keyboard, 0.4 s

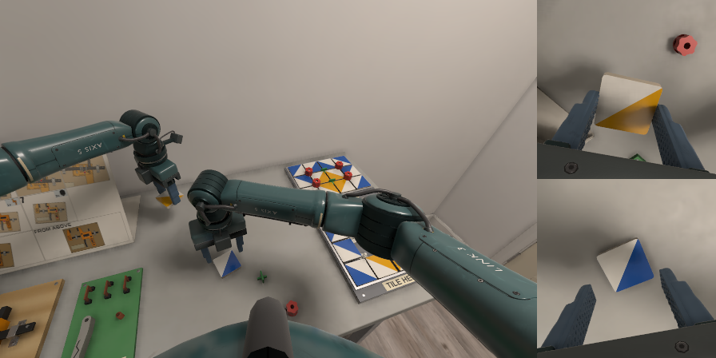R -107 506 293, 0 100 0, 93 0 38, 66. L -275 459 439, 0 100 0, 79 0 -61, 55. Base. Head 0 42. Camera 572, 0 67 74, 100 0 0

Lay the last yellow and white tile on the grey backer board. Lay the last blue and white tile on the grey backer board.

R> f42 w1 q9 L> x10
